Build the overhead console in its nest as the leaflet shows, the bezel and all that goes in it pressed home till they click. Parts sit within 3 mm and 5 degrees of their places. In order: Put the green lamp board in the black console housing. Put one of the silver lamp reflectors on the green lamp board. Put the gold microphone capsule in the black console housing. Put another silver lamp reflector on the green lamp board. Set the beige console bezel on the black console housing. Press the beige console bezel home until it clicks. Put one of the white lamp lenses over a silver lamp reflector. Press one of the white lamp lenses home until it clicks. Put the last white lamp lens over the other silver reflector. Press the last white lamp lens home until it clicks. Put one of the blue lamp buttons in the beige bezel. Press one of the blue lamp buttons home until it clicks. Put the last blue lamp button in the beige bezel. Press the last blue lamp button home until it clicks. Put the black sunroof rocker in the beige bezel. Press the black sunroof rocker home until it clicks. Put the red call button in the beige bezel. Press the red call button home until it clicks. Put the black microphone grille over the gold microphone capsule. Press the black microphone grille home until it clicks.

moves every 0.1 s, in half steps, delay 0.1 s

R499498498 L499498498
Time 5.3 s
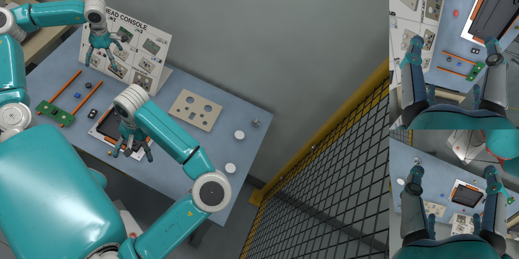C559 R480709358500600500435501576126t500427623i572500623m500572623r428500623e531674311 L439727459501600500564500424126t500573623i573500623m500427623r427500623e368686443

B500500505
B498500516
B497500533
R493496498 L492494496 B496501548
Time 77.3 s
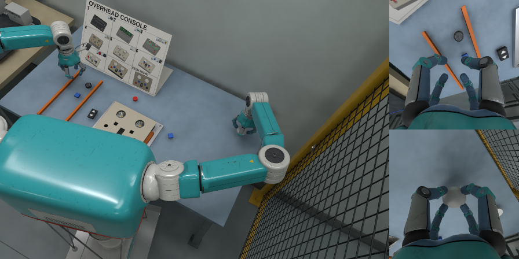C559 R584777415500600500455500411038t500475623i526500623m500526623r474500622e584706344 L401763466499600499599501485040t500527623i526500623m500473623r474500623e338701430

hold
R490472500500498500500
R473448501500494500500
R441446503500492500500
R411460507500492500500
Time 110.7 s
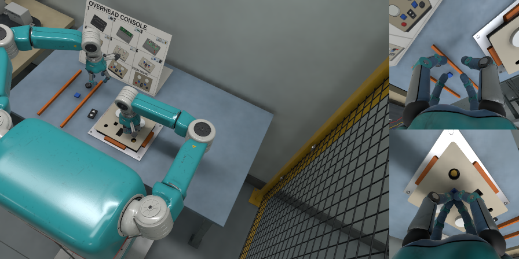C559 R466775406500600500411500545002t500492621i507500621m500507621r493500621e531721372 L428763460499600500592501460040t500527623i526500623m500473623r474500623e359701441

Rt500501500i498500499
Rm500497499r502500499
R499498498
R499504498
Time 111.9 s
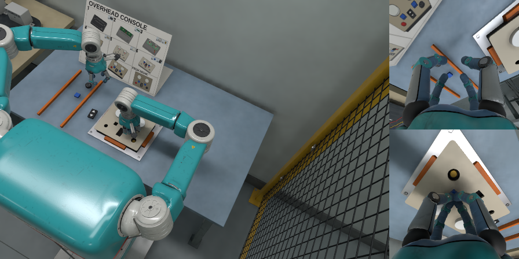C559 R466777406500600500411500545000t500493621i506500621m500507621r494500621e530722372 L428763459499600500592501460040t500527623i526500623m500473623r474500623e359701441

R499494498t500500498i496500496m500496496r504500496 L478500495
R499476498t500483503i515500502m500515502r484500502 L455502492
R509454493t500476502i529500502m500528502r471500502e513470497 L435504486
R523446481t500474502i528500503m500528503r472500503 L423506480
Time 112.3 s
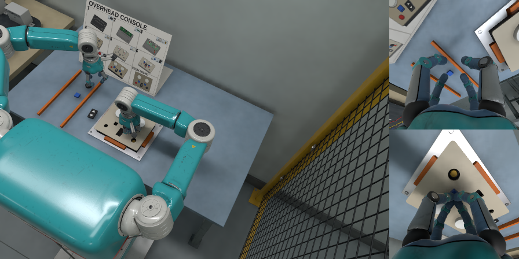C559 R466774406500600499411500545014t500485622i512500621m500512621r488500621e531719372 L422764458499600500592501460040t500527623i526500623m500473623r474500623e351701439

R549454466i520500501 L420516480
R572466453 L424528481
R586478444 L442536485500500500500
R589488442 L460542488
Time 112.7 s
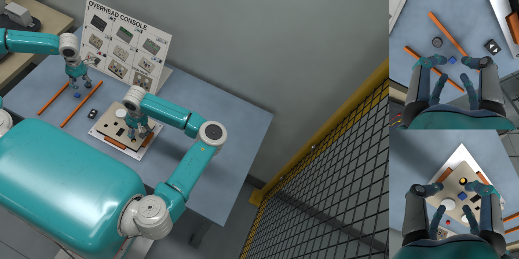C559 R479766398500600500411500545058t500464623i536500623m500536623r464500623e546715363 L405769455499600500592501460040t500527623i526500623m500473623r474500623e337701433

R590494443 L477542493
R590494443 L488534497
R589494442 L496516498
R589494442 L500502500502500499500
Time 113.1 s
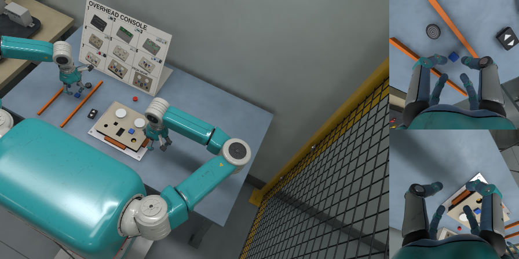C559 R499764386500600500411500545060t500464623i537500623m500536623r464500623e563714345 L401778454499600500592501460040t500527623i526500623m500473623r474500623e335704432

R589494442 L502498499
R586494444
R580494449
R569496455e524474412
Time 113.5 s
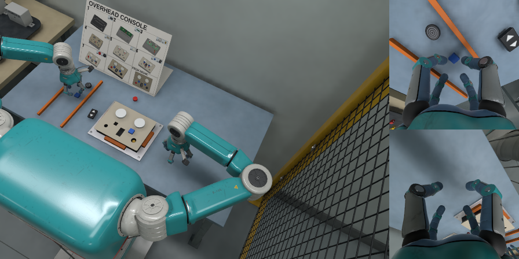C559 R518764373500600500411500545060t500464623i537500623m500536623r464500623e573710322 L401778454500600500592500460040t500527623i526500623m500473623r474500623e335704432

R554496465
R538496474
R520496487
hold
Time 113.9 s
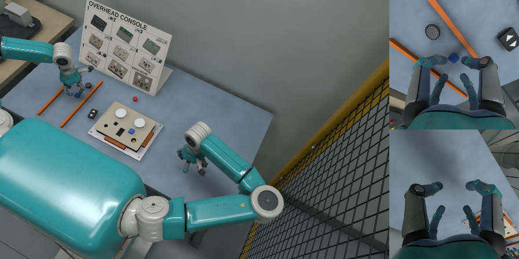C559 R529763367500600500411500545060t500464623i537500623m500536623r464500623e575707310 L401778454500600500592500460040t500527623i526500623m500473623r474500623e335704432

hold
hold
L500516500t500496500i496500500m500505500r505500500
L498536501
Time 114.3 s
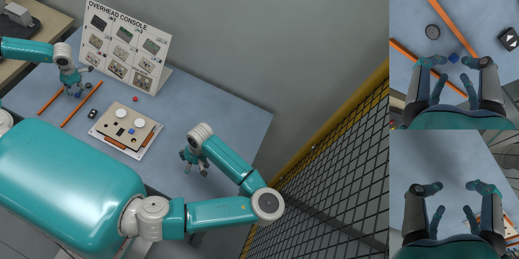C559 R529763366500600500411500545060t500464623i537500623m500536623r464500623e575707310 L401779454500600500592500460038t500526623i526500623m500474623r474500623e335705432

L498540501t500496500i496500500r504500500
L500534500t500497499i495500498m500505498r505500498
L500522500t500499500i499500500m500501500r501500500
L499512498t500496499i494500498m500507498r507500498
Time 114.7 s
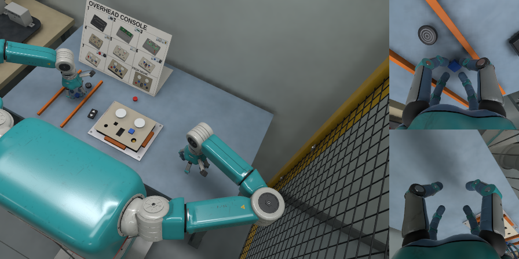C559 R529763366500600499411500545060t500464623i537500623m500536623r464500623e575707311 L401787454500600500592500460029t500522622i521500622m500479622r480500622e336708433

L499504498t500492497i489500496m500512495r512500495
Lt500501501i501500501m500498501r498500501
Li505500502
Lt500501500i500500501m500500501r501500500
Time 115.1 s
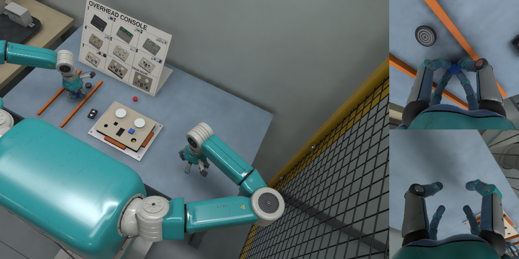C559 R529763366500600500411500545060t500464623i537500623m500536623r464500623e575707311 L401788454500600500592500460025t500520623i519500622m500481622r481500622e336709433

Lt500493497i490500496m500511496r511500495
Lt500487494i482500491m500519491r519500491
Lt500499502i503500502m500502502r496500502
Lt500501501i498500500m500501500r501500500
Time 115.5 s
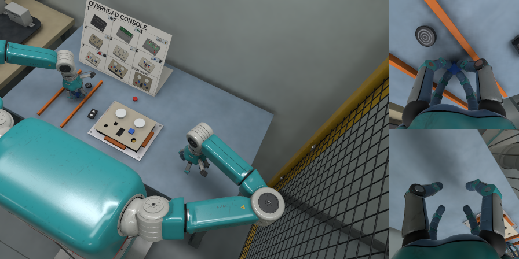C559 R529763366500600499411500545060t500464623i537500623m500536623r464500623e575707311 L401788454500600500592500460017t500517622i516500621m500486622r485500621e336709433

Lt500496498i490500496m500508496r509500496
Lt500490494i482500490m500516490r517500490
Li484500491r516500491
Lm500514492r515500492
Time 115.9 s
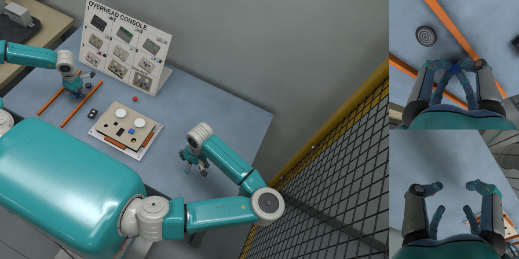C559 R529763366500600499411500545060t500464623i537500623m500536623r464500623e575707311 L401788454500600500592500460016t500516621i515500621m500487621r486500621e336709433

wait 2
L499484498
L499466498
L500444497
L500432497
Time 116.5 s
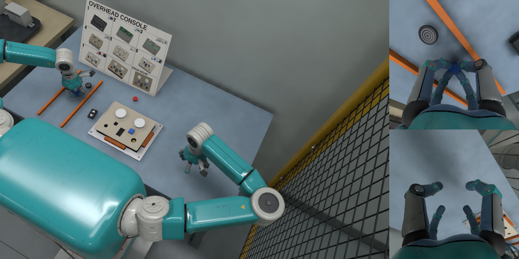C559 R529763366500600499411500545060t500464623i537500623m500536623r464500623e575707311 L401783454500600500592500460016t500516621i515500621m500487621r486500621e335706433

L500450500
hold
hold
hold
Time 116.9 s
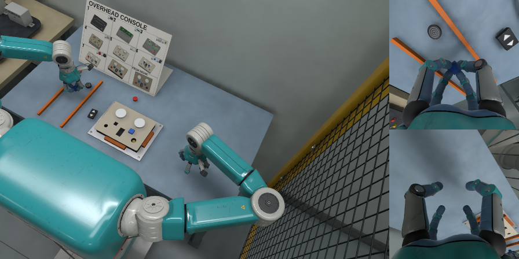C559 R529763366500600499411500545060t500464623i537500623m500536623r464500623e575707311 L401776454500600500592500460016t500516621i515500621m500487621r486500621e334703432

L507476492
L516454485500502500500
L539452469e519478508
L558464451500502500500e543484519
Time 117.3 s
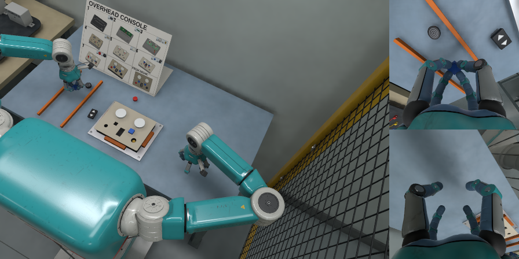C559 R529763366500600499411500545060t500464623i537500623m500536623r464500623e575707311 L404770452500600501592500460016t500516621i515500621m500487621r486500621e336700433

L571478441
L574488439500502500500
L574496439
L575496440499504498500
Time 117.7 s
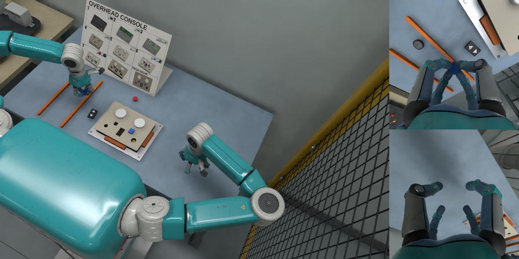C559 R529763366500600499411500545060t500464623i537500623m500536623r464500623e575707311 L419766439500600500591500458016t500516621i515500621m500487621r486500621e350701438

L574498439
L574498439500502500500e585502517
L574500439500502500500
L572506440500502500500
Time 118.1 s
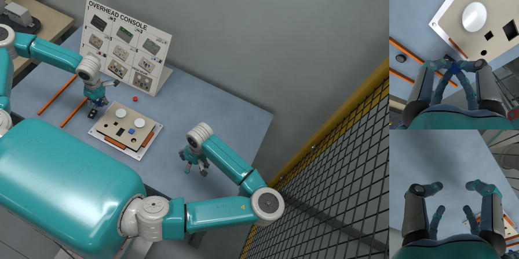C559 R529763366500600499411500545060t500464623i537500623m500536623r464500623e575707311 L436766426500600500590500456016t500516621i515500621m500487621r486500621e368702442

L563516447502502499500
L549526459
L530532473499502498500
R499498498 L514532486
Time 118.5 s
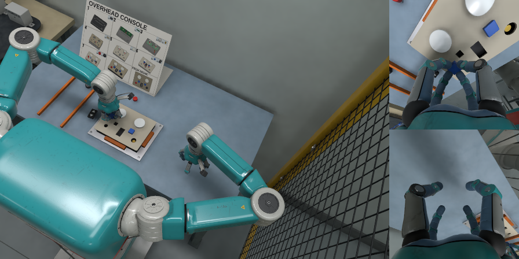C559 R529763366500600500411500545060t500464623i537500623m500536623r464500623e575707311 L448771416500600500589500455016t500516621i515500621m500487621r486500621e382706442

L505518493500502500500
L500504497
hold
hold
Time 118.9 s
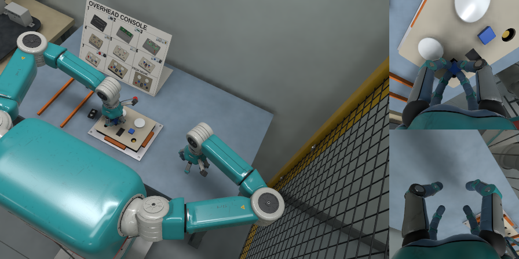C559 R529763366500600500411500545060t500464623i537500623m500536623r464500623e575707311 L449774414500600500589500454016t500516621i515500621m500487621r486500621e383708442

L498504501
L498510501
L498512501500498500500
L498510501
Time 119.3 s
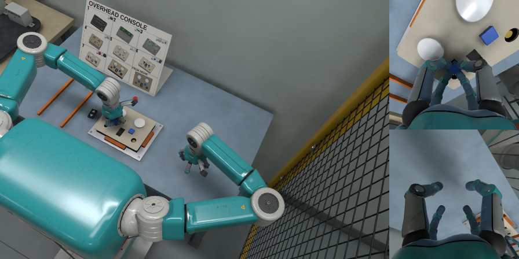C559 R529763366500600499411500545060t500464623i537500623m500536623r464500623e575707311 L449777415500600500589500455016t500516621i515500621m500487621r486500621e383709442

L500508500
L499506498
L499504498
hold
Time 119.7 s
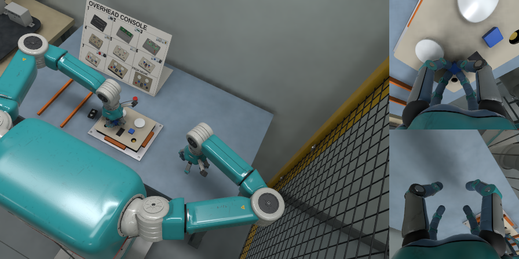C559 R529763366500600499411500545060t500464623i537500623m500536623r464500623e575707311 L449778415500600500589500455016t500516621i515500621m500487621r486500621e383710442

Lt500491495i485501492m499513493r515501492
Li485501492m499513493r515501492
Lt500493497i489501495m499510495r511501495
Lt500498499i496500498m500504498r504500498
Lt500501500i501500500m500499500r499500500
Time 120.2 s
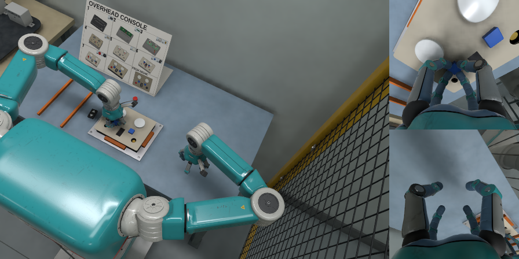C559 R529763366500600499411500545060t500464623i537500623m500536623r464500623e575707311 L449778415500600500589500455016t500516621i515500621m500487621r486500621e383710442

Lt500502500i502500500m500498500r498500500
Lt500503500i503500500m500497500r497500500
Lt500503500
Li502500500m500498500r498500500
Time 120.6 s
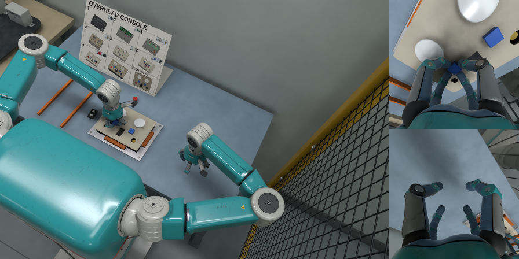C559 R529763366500600499411500545060t500464623i537500623m500536623r464500623e575707311 L449779415500600500589500455023t500520621i519500622m500483621r482500621e383710442

Lt500502501i503500501m500495501r496500501
Li504500501m500495501r496500501
hold
Li504500501
Li504500501
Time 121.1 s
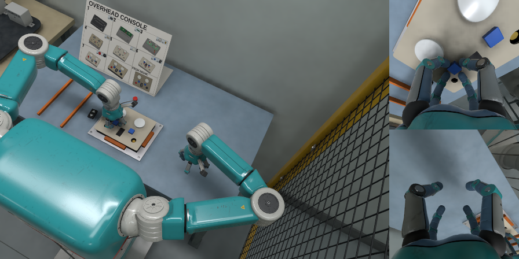C559 R529763366500600500411500545060t500464623i537500623m500536623r464500623e575707311 L449779415500600500589500455030t500522622i520500622m500479622r479500622e383710442

Li504500501
L500496500i505500501
L500484500
L500472500t500497501i500500502m500502501r502500501
L499478498t500490501i490500501m500510501r510500501
Lt500489501m500511501
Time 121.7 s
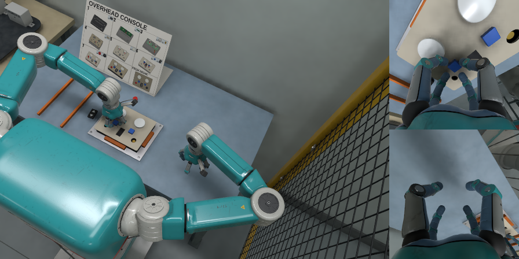C559 R529763366500600499411500545060t500464623i537500623m500536623r464500623e575707311 L449775415500600500589500455028t500520623i523500623m500479623r479500623e383708442

Lt500495500m500507500r507500500
Lt500494497i491500496m500508496r508500496
Lt500497500i496500500m500504500r504500500
Lt500496499i496500498m500505498r504500498
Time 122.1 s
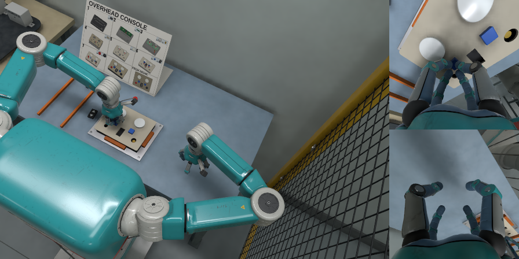C559 R529763366500600499411500545060t500464623i537500623m500536623r464500623e575707311 L449775415500600500589500455007t500510622i511500622m500490622r490500622e383708442

Lt500493497i491500495m500510495r509500495
Lt500500501i499500501m500500501r500500501
Lt500497499i496500499m500504498r504500499
Lt500499499i498500499m500503499r502500499
Lt500501500i500500501m500499501r499500501
